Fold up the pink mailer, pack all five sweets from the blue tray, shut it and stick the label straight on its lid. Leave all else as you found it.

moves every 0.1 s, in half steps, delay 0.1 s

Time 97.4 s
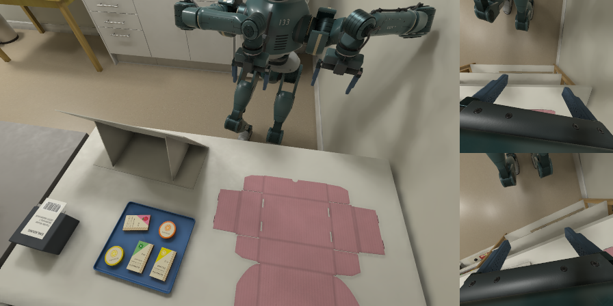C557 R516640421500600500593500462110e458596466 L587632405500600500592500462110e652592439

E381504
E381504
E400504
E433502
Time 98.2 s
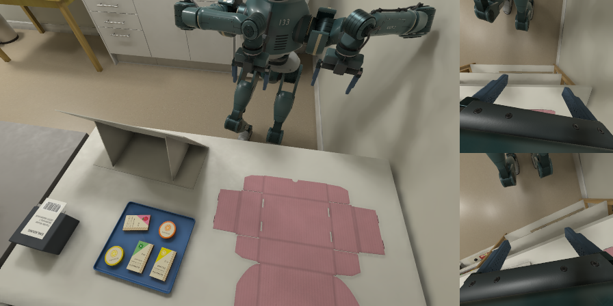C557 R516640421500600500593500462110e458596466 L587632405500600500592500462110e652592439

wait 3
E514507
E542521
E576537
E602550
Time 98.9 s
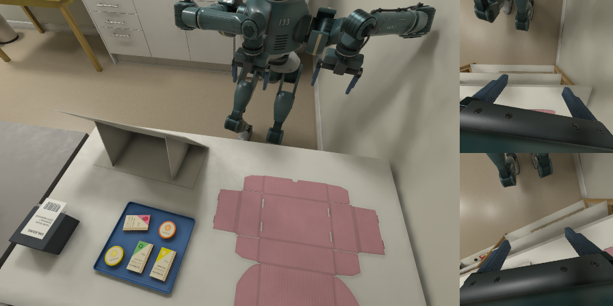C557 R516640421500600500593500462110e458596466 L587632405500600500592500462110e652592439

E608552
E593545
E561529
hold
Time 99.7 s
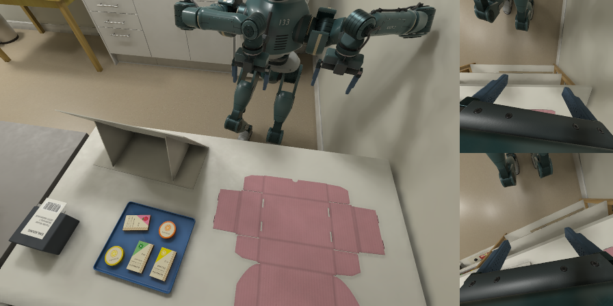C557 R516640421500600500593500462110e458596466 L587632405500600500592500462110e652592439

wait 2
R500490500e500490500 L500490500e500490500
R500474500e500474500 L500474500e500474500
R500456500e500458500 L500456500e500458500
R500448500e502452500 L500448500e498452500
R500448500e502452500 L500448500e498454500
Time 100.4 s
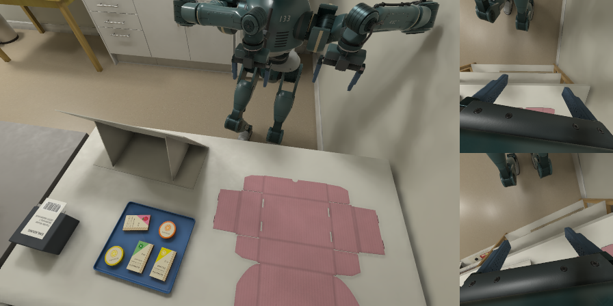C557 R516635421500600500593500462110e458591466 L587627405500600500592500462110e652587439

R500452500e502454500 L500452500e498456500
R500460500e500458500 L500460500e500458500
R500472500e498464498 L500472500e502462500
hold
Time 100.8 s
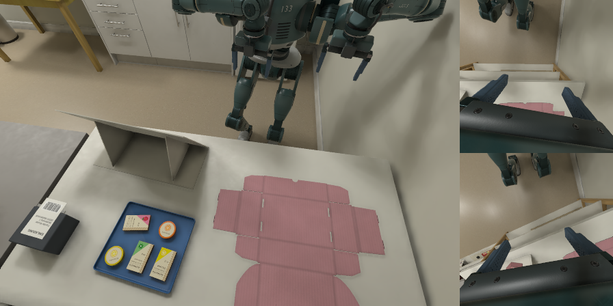C557 R516625421500600500593500462110e458582467 L587617405500600500592500462110e652577439

hold
hold
hold
hold
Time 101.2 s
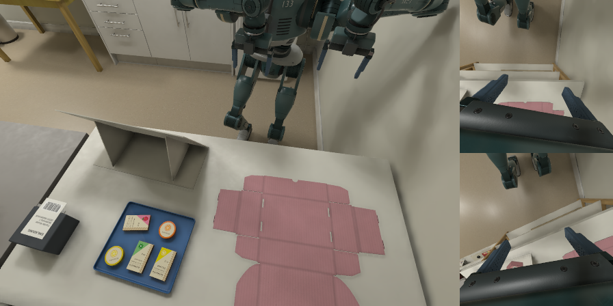C557 R516623421500600500593500462110e458579466 L587615405500600500592500462110e652575439

B501500501
B508499504
B520498511
B534497518
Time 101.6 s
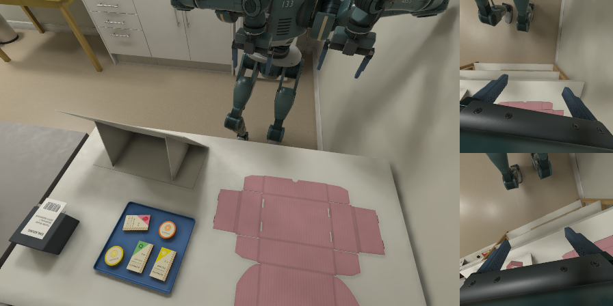C557 R516623420500600500593500463110e457579465 L587615405500600500593500462110e652575438

B545496524
B554495528
B560495532
B565495534
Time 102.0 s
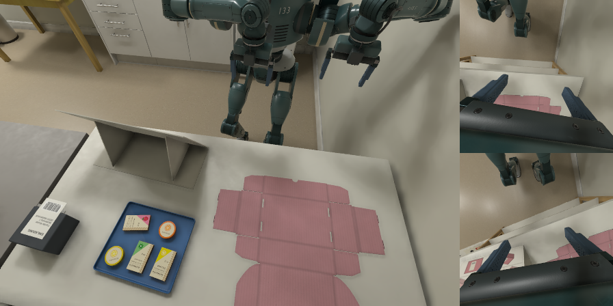C557 R515623402500600500595500469110e453579444 L586615392500600500595500468110e649575430

B566495535
B564495534
B560495532
B553495528
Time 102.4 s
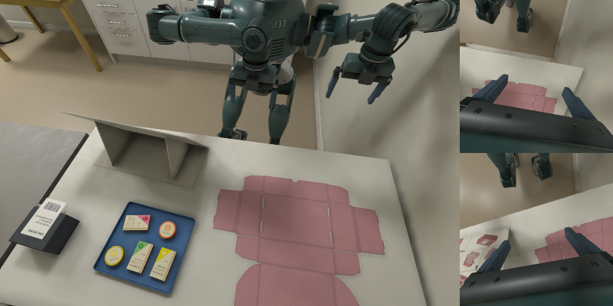C557 R515623371500600500598500479110e449579402 L587615369500600500598500479110e645575412

B544496524
B533497518
B521498511
hold
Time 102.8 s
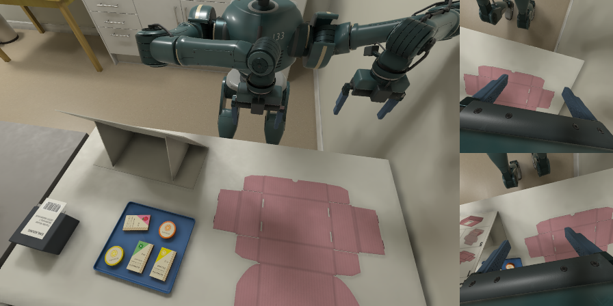C557 R516623355500600500599500485110e449579385 L589615357500600501599500485110e644575405

hold
hold
hold
hold
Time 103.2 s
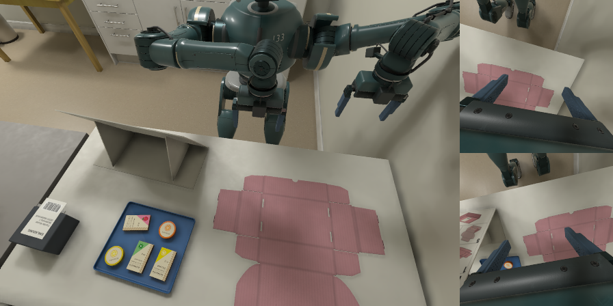C557 R517623353500600500599500486110e449579383 L589615356500600500599500486110e644575404

hold
hold
R494514479494512497460 L503516474498488504460
R485530454490526497460 L507536442493474505460
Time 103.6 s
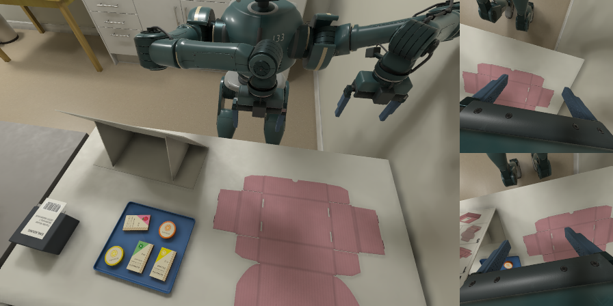C557 R516623353500600500599500486110e448579383 L589615356500600500599500486110e644575404

R478546431487538494460 L508554412491460509460e495524471
R475554419483546494460 L510562398489454511460
R474558412479550493460 L513568391488450513460e489530458
R474558412479550493460 L513568389488448513460e485528458
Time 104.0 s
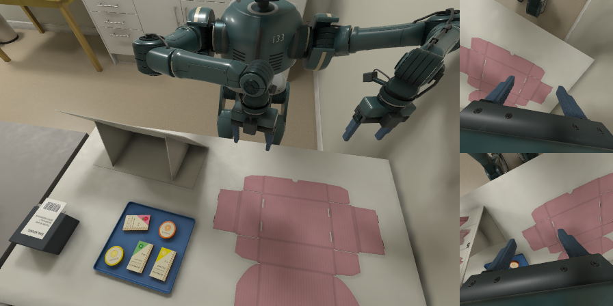C557 R513632340502599490592494462080e446583382 L591625340495600494599505511080e643579399

R472558410479550493460 L511568389486448513460
R472560410479550493460 L511568389487448511460
R474558410479550491460 L511568389487448511460
R474558410479550491460 L513570387486448513460
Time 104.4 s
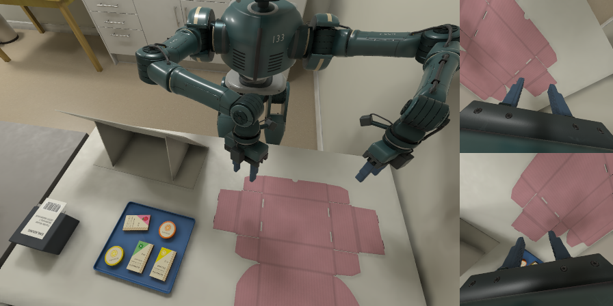C557 R507644322500597475573483433044e446589380 L593639317491598484588515545044e638584389

R474558412479550493465 L513568389486450513464e454522444
R474558412479550493500 L511568387486448513500e446526443
R474560412479550493500 L511568387487448511500e437534440
R474562412479550493500 L511572389486448513500
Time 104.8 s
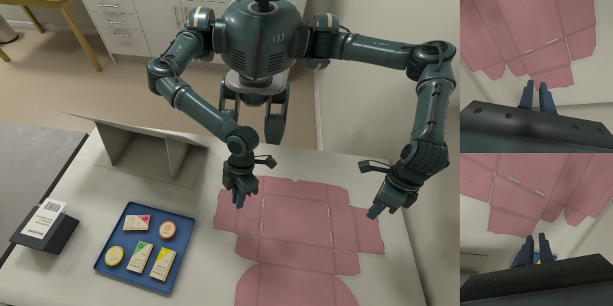C557 R501656304494593462544469416008e452597377 L596653294492596472565526572008e629589378

R481570425477550493500 L508580400486448513500
R487576442479550493500 L503586420487448511500
R494576463481542494500 L500584448489456509500
R500566480485534494500 L497576471489466507500
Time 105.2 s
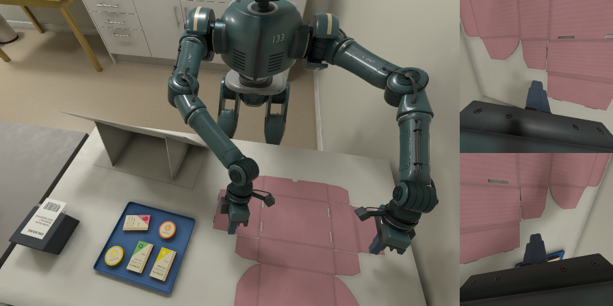C557 R497671289483587454511455411000e465608375 L598670274496593462533537587000e614601366

R501550494490520497500 L497556490493480505500
R502534498 L496538498
R500518500 L500518498
hold
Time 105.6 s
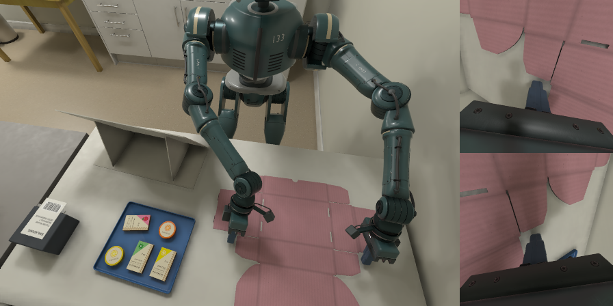C557 R497682286477584451495449414000e472616376 L598682271499591458517541589000e610609364

hold
hold
R500502498
R500504498
R502506500
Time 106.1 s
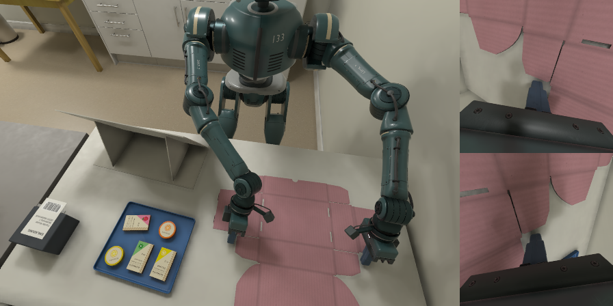C557 R496683286477584451496448414000e473617376 L598683270499591458517542589000e610609364

hold
hold
L500506500
L500508500
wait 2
R510504515 L501508512
R519504530 L503506527
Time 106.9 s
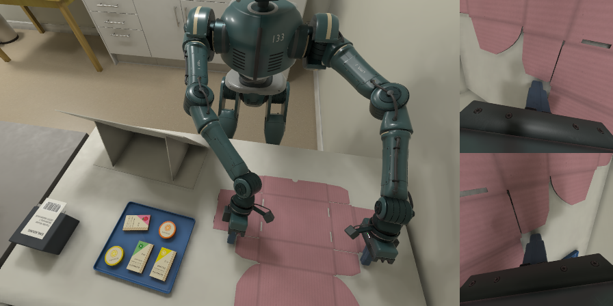C557 R496683286477584450496448415000e473617376 L598683270499590457517542589000e610609364

R517504544502500500500 L503506541
R510504552 L504506551e551484526
R504506569 L504506569502502498500e564482536
R502508589502502500500 L502506587e575486547
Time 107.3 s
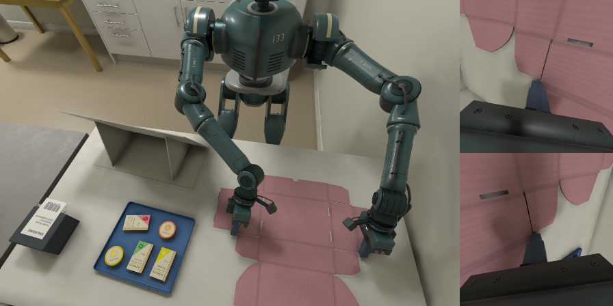C557 R499683294477584450496448415000e465613375 L598683277499590457517543589000e618605368

R494508600 L495506596e572488553
R486510599 L487506595
R477510596504502500500 L479504592502502500500
R470510597 L473506591504502500500
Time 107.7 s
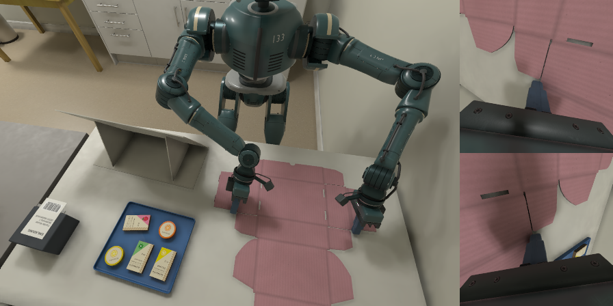C557 R499682312477583449495447415000e452607377 L597683295499590456518543588000e632602378

R462512596 L465506591504502500500e534512534
R459512590506502501500 L460506586
R465512574 L466506570
R474512553e473492511 L474502549
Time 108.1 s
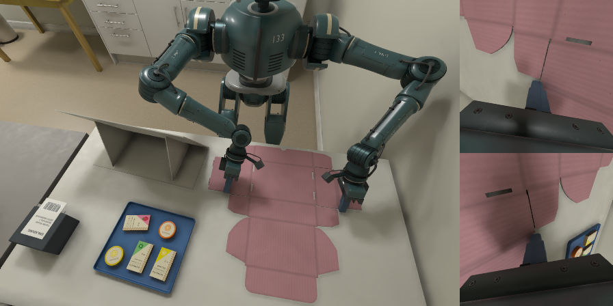C557 R492682331477583449494447415000e440604380 L591683313499590457519542589000e640603385

R481498526e487486507 L487492523502502500500
R492484513504502500540 L495480507505502505540
R522474533505500495540 L491474511522504521540
R559468563507498489540 L477476522540506539540
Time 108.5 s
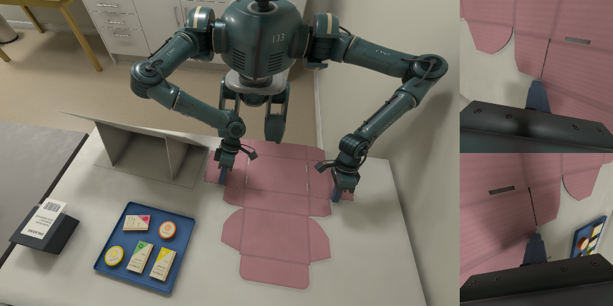C557 R489680339477584451493449414005e436600382 L587680319496592460519540590006e642602388

R591478569510498487540 L467482522552508550533e500520498
R610488557510498487540 L468488514556508553500
R624496545510498485540 L474494499549508548500
R629496537510498485540 L479498488536508538500
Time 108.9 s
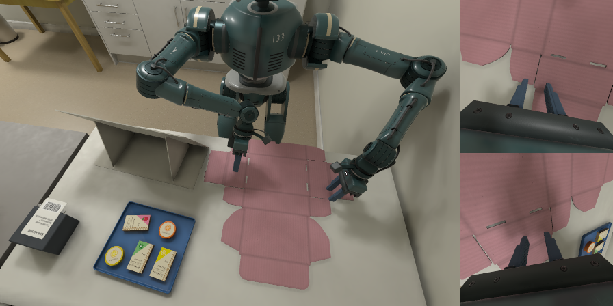C557 R505676351485588456491454412036e443601379 L583677323467594491514514598038e641605387

R631498536510498485540 L487500488520504522500
R631498536510498485536 L495500495507502509500
R633498536510498483500
R627498533510498483500 L500500500
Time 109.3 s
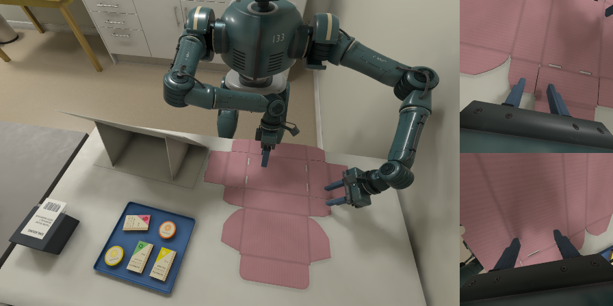C557 R532675358495592462487462409072e463605375 L580677321451587508516500599044e637609382

R609500529508496487500
R584498524505496489500
R547498514
R518500504
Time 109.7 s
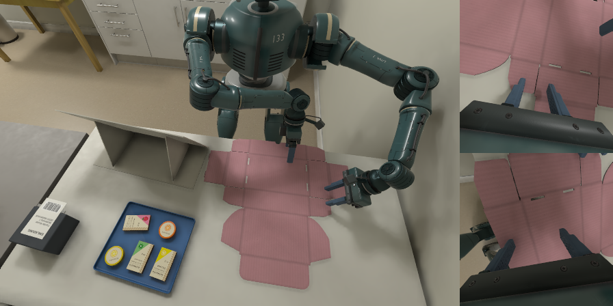C557 R555675364504595468485469406090e479609376 L580677321451587508516500599044e637609382

hold
hold
B498500500
B490497498
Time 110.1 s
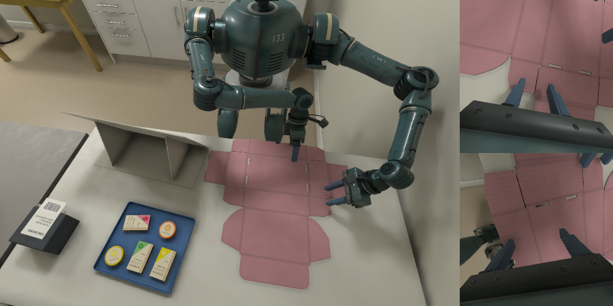C557 R557675365506595468485469406090e481609376 L580677321451587508516500599044e637609382

B477493495
B467490492
B466489492
B477493495
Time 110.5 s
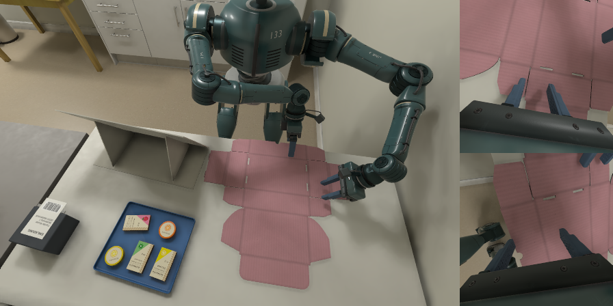C557 R555675373505595468484469406090e478610385 L577677328451587509518500598044e635609389

hold
hold
hold
hold
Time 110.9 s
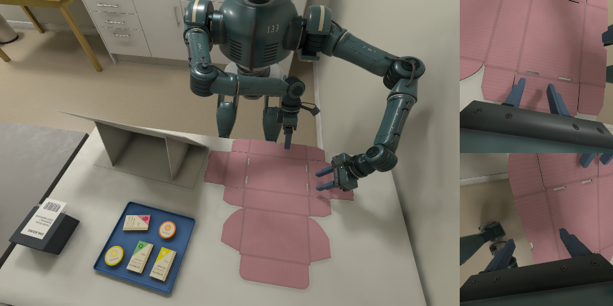C557 R553675379505595468483469406090e477609392 L575677334451587509518500598044e633609394

hold
hold
R495506487500496500500 L499514492500496500500
R490514477500494500500 L496528483500492500500
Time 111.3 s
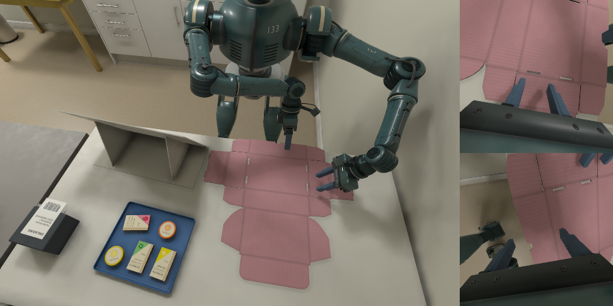C557 R553675378505595468483469406090e477609391 L575677334451587509518500598044e633609394

R492534477 L495536487
R497550486 L499532494
R499546486 L502518500
R500530478
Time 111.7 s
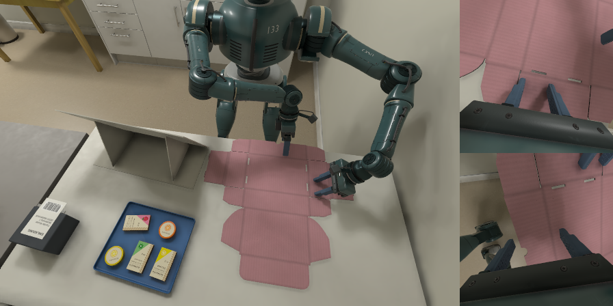C557 R552681375506595468486469406090e476613391 L574682332450586507515500599044e631611392

R498512478
R500496484
R499478490502500500500
R501464492504500498485
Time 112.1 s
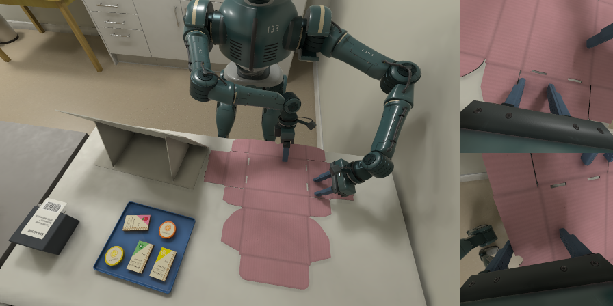C557 R552684371506595468486469406091e476615392 L574682332450586507515500599044e631612392

R499452490510500497500
R498448484516500498472
R497452470520502498500
R496458453520502496478 L503518506
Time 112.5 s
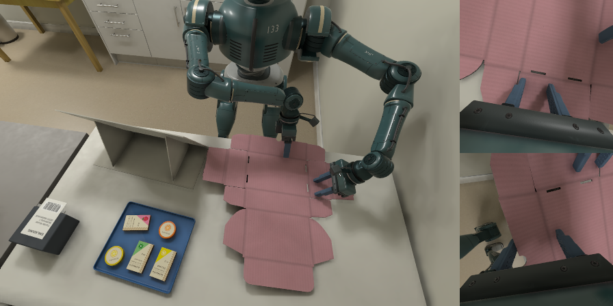C557 R551676370507597475487476404072e474611391 L574682331450586507514501599043e631612392

R492472441518502496500
R488486435515502495482
R490502439508502499500
R491516449502502500486
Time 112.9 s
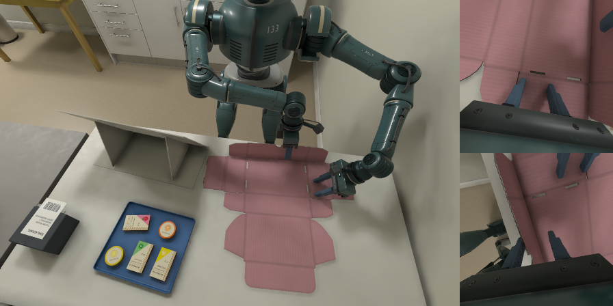C557 R550670360509599489486490402042e474610391 L574682331450586506514501599043e631612392

R494526459
R493532465
R496530476
R498524484
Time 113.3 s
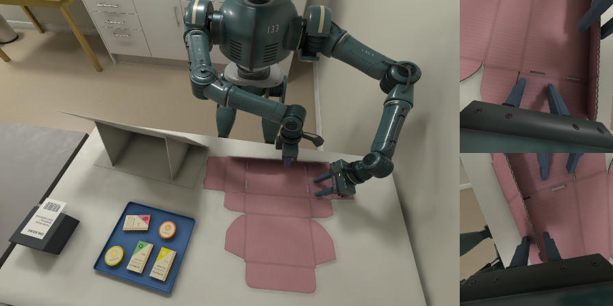C557 R549674352509599490485492401029e477613392 L574682331450586506514501599043e631612392

R499516490
R498512498500500500500
R502500516504500498500
R506488541510500499484
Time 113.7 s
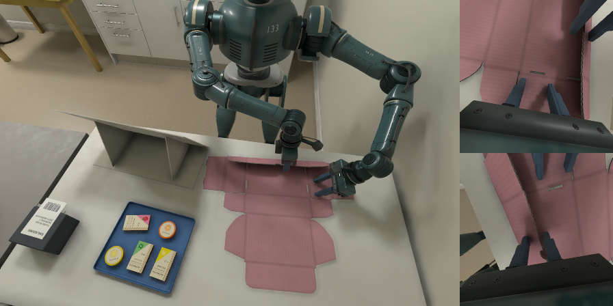C557 R548675350509599490485492401028e478614392 L574682331450586506514501599043e631612392

R512486567512500499500
R513490578510500499476
R509498553
R504502522
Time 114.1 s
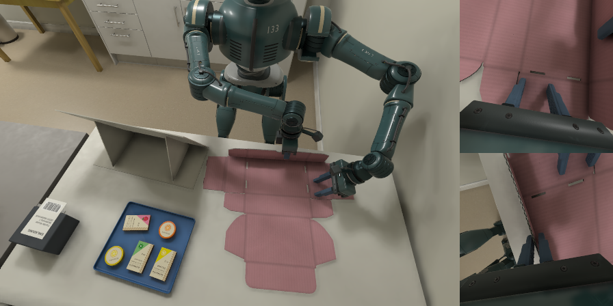C557 R550673362510599497485499401006e475613391 L574682331450586507514501599043e631612392

R499502508
hold
hold
L506498501
